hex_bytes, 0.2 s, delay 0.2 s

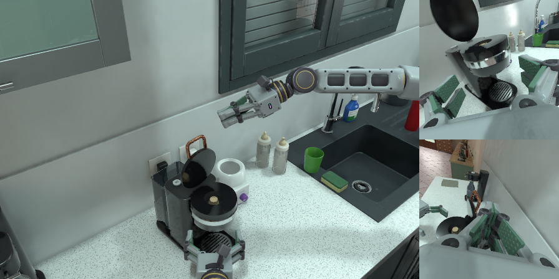R 39 505 804, -90 35 -25, -26 0 96, 0. L 3 741 586, 0 20 98, 100 0 0, 112. Camera 1804, -1 58 81, 100 1 0

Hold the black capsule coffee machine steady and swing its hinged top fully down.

8538289037F4800806FFF85B8009527F280C801000
